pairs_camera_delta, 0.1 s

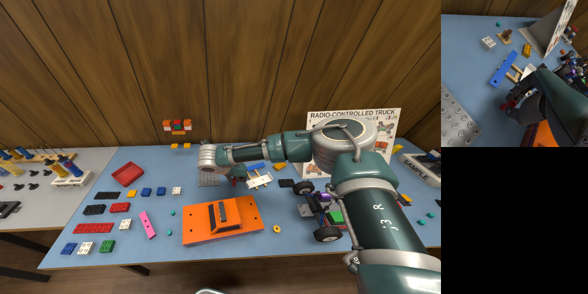R 60 135 628, 3 72 69, 91 -31 28, 8, tips 15 33 125, 24 54 126, 6 57 125, -10 40 66, -21 39 60. Base. Camera 1391, 0 -74 -67

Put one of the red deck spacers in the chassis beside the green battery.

position x=+0 y=+1 z=+0 rotation rx=-0.1 ry=+0.0 rz=+0.0 grip=-8 thumb thumb_x=+1 thumb_y=+14 thumb_z=-4 index index_x=-2 index_y=-3 index_z=-2 middle middle_x=+0 middle_y=-1 middle_z=-2 ring ring_x=+0 ring_y=+0 ring_z=-3 little little_x=+1 little_y=+0 little_z=-3 | base forward=+0 left=+0 turn_left=+0.0
